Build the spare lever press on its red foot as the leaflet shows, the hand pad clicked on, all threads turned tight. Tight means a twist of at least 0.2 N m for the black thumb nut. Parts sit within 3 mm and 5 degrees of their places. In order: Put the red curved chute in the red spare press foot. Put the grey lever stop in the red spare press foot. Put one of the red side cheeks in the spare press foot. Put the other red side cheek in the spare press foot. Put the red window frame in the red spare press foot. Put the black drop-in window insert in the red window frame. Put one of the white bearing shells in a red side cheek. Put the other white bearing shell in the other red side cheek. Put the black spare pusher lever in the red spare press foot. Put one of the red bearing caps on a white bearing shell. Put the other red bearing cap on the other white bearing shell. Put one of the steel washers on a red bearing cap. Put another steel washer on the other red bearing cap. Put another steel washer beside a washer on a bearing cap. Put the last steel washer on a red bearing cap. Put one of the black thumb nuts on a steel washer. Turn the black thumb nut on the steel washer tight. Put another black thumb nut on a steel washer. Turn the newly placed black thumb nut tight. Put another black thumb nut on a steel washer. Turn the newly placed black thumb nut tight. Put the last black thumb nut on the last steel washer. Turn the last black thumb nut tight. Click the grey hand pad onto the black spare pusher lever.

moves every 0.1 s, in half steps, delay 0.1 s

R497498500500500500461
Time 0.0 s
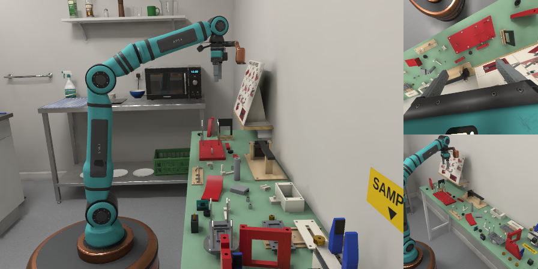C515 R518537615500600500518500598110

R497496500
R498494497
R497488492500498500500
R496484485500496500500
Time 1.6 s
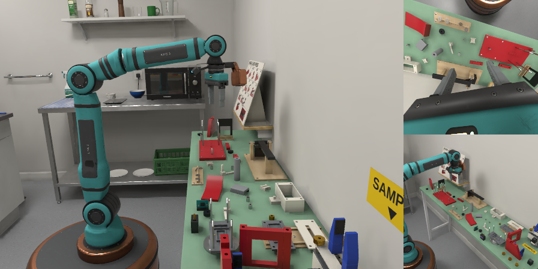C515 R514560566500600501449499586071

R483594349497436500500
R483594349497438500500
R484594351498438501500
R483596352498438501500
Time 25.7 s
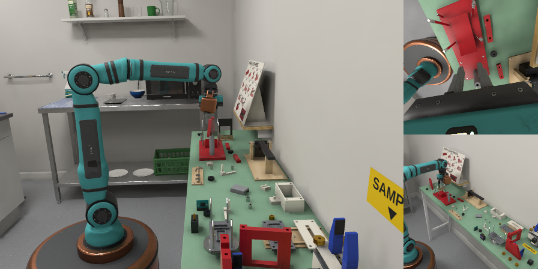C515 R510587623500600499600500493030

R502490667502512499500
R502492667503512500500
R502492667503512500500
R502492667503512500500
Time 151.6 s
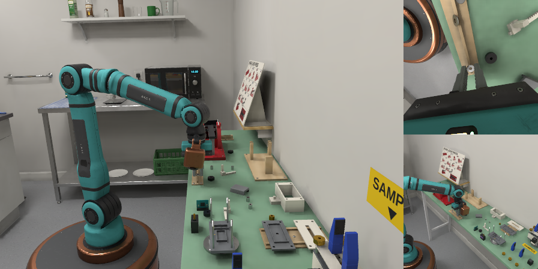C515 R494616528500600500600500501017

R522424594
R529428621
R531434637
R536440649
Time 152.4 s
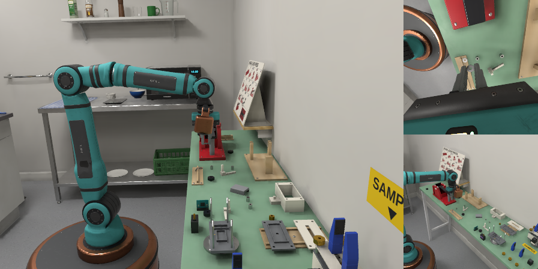C515 R503596566500600499600500501017

R537450658
R537450658
R537450658
R537454658
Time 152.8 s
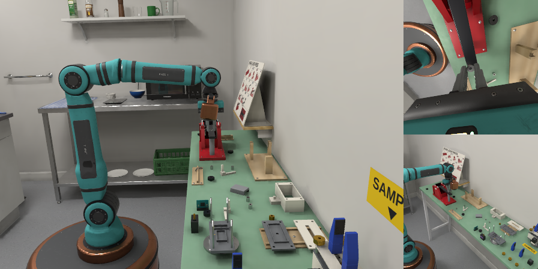C515 R509588590500600499600500500017

R537456658
R535466652
R532478641
R527502618
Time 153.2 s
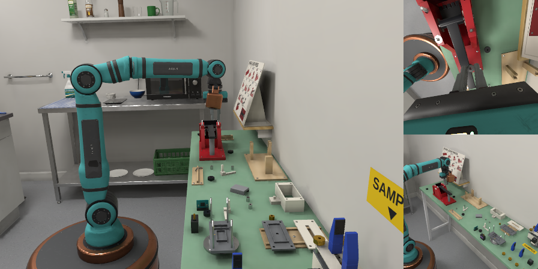C515 R516582617500600499600500500017

R521522590
R514534557
R507534532
R502526516502500499500
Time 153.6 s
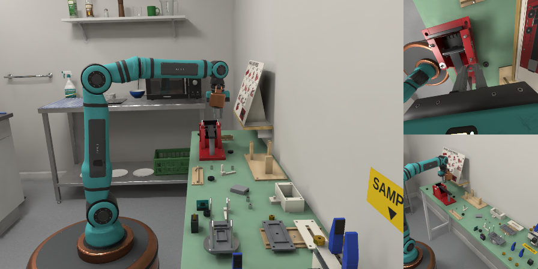C515 R519586629499600500600501500017

R499516506
hold
hold
hold
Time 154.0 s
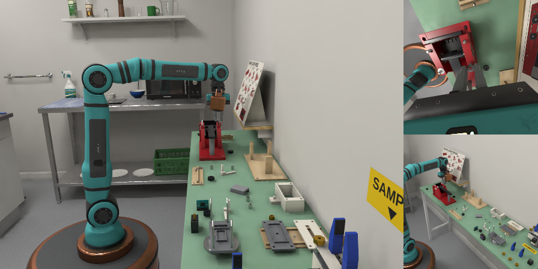C515 R519588630500600500600500500017

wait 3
R498498497
hold
hold
R498500497502500499500
R498504497504500499500
R498508497
R497512500
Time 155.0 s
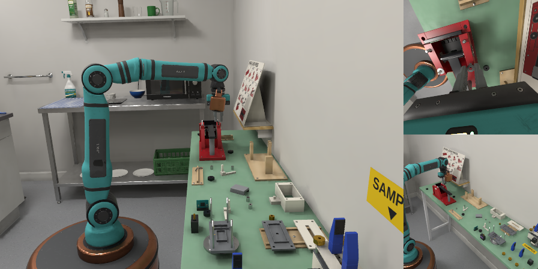C515 R519589629500600501600500500017

R497514500
R497516500
R499516498
R499514498
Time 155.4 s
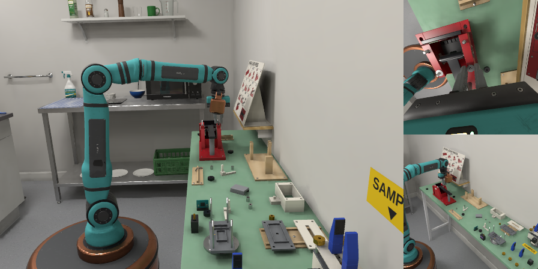C515 R519591629500600502600500500017

hold
hold
hold
R496500498500500500510
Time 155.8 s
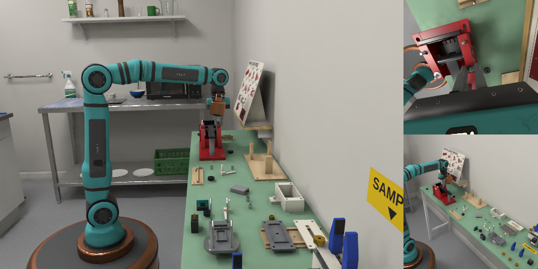C515 R519593629500600502600500500017

R496500498500500500508
hold
R499498498
hold
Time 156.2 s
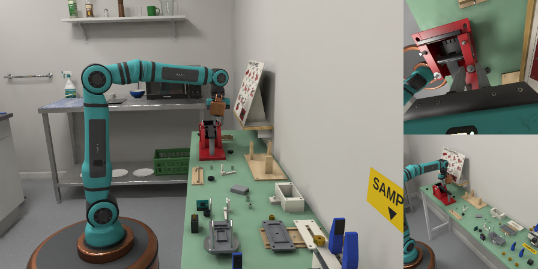C515 R519593629500600502600500500025

hold
R499494498500500500506
R499490498
R498480497
R494470492500496500500
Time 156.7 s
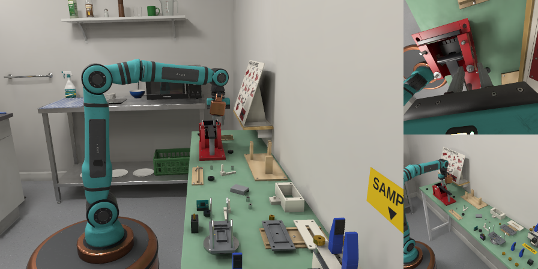C515 R519592629500600502600500500031

R490458480500488500500
R485450464500478500500
R478456434499460498500
R468468406499442498500
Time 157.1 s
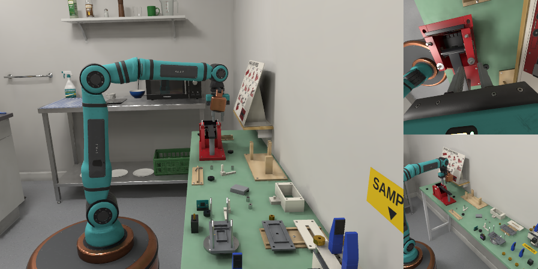C515 R518587626500600502600500507031

R459488380499426498500
R455504366499414498500
R452516358499410498500
R451524354499406498500
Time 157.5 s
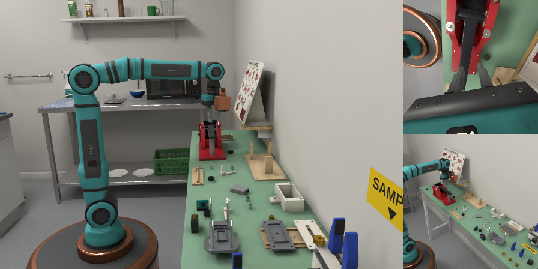C515 R511586605500600502586499551031

R450526352499406498500
R449530350497406500500
R448534353497406500500
R450538355497408500500
